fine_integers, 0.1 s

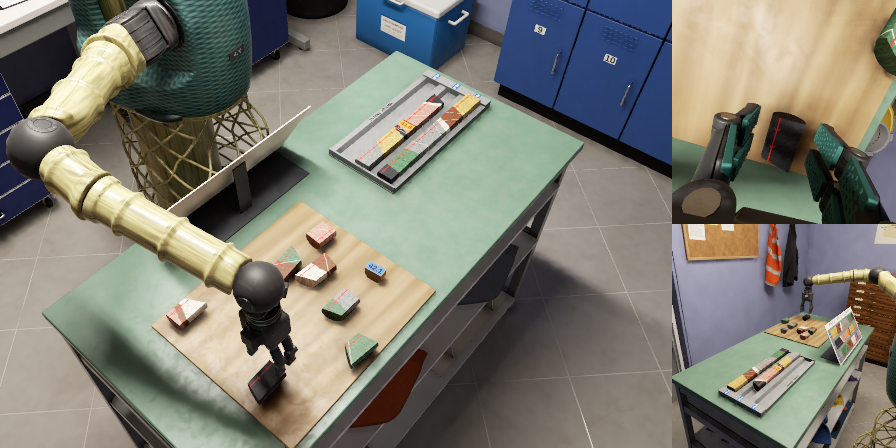R 792 -651 100, 0 1 -100, 99 -10 0, 59. Base. Camera 1223 -1081 1210, -35 54 -77, 84 54 0
79197,-65087,10004,-23287,-20986,-138,5946,0,0,0

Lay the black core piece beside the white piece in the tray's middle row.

79523,-67527,9020,-23360,-21043,-74,5946,8,6,0
